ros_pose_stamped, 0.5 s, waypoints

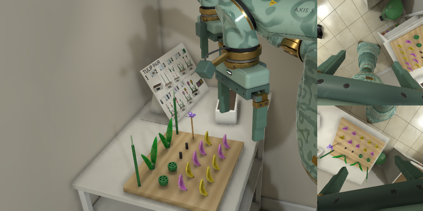R 339 -244 475, 0 -1 -100, 5 100 -1, 110. L 445 64 471, 0 0 -100, 0 -100 0, 110. Base. Camera 756 550 817, -26 -85 -47, -94 34 -10
right_pose: {position: {x: 0.3385, y: -0.2441, z: 0.4753}, orientation: {x: 0.025, y: 1.000, z: -0.003, w: 0.001}}
right_gripper: {position: 0.1100}
left_pose: {position: {x: 0.4451, y: 0.0640, z: 0.4710}, orientation: {x: 1.000, y: 0.001, z: 0.000, w: 0.000}}
left_gripper: {position: 0.1100}
base: {forward: 0.0000, left: 0.0000, turn_left: 0.000}

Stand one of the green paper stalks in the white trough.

right_pose: {position: {x: 0.4145, y: -0.2768, z: 0.4465}, orientation: {x: 0.377, y: 0.926, z: -0.002, w: 0.000}}
right_gripper: {position: 0.0651}
left_pose: {position: {x: 0.4456, y: 0.0640, z: 0.4709}, orientation: {x: 1.000, y: 0.000, z: 0.000, w: 0.000}}
base: {forward: 0.0002, left: -0.0001, turn_left: 0.001}
